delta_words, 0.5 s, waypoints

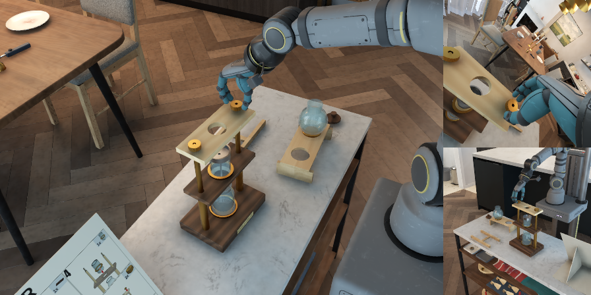R 1 531 698, 0 100 -1, -77 1 64, 32, tips 12 17 104, 18 62 105, 3 61 105. Base. Camera 843, -4 69 73, 100 5 0

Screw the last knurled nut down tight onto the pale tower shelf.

R down 1 away 1 ccw 68 open 1t500500500i500500500m500500500 B500500500
